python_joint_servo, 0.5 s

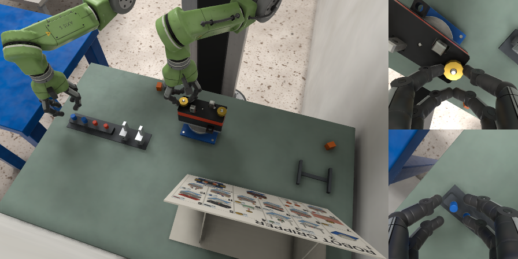R joints 18 1 35 66 135 127 -20, 498 -337 880, 0 0 -100, -72 70 0, 29, tips 19 -23 146, 18 22 146, -18 22 147, -18 -23 147. L joints -31 -25 58 77 124 142 -80, 382 19 928, 0 1 -100, 57 -82 -1, 22, tips 18 19 147, 18 -19 147, -18 -6 143, -18 6 143. Torso joints 800. Base. Camera 834 206 1603, -46 -15 -88, -30 95 -1
right.servo_j([0.321, 0.019, 0.616, 1.145, 2.350, 2.223, -0.342])
right.gripper.move(0.029)
right.move_thumb(0.019, -0.023, 0.146)
right.move_index(0.018, 0.022, 0.146)
right.move_middle(-0.018, 0.022, 0.147)
right.move_ring(-0.018, -0.023, 0.147)
left.servo_j([-0.539, -0.435, 1.004, 1.343, 2.173, 2.473, -1.391])
left.gripper.move(0.022)
left.move_thumb(0.018, 0.019, 0.147)
left.move_index(0.018, -0.019, 0.147)
left.move_middle(-0.018, -0.006, 0.143)
left.move_ring(-0.018, 0.006, 0.143)
torso.move(0.800)
base.move(0.000, 0.000, 0.000)

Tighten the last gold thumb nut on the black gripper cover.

right.servo_j([0.321, 0.021, 0.615, 1.143, 2.350, 2.221, -0.341])
right.move_thumb(0.018, -0.023, 0.146)
right.move_index(0.018, 0.023, 0.146)
right.move_middle(-0.018, 0.023, 0.146)
right.move_ring(-0.018, -0.023, 0.146)
left.servo_j([-0.523, -0.508, 1.104, 1.291, 2.208, 2.425, -1.880])
left.gripper.move(0.023)
left.move_thumb(0.019, 0.020, 0.147)
left.move_index(0.018, -0.020, 0.147)
left.move_middle(-0.018, -0.007, 0.143)
left.move_ring(-0.018, 0.007, 0.143)
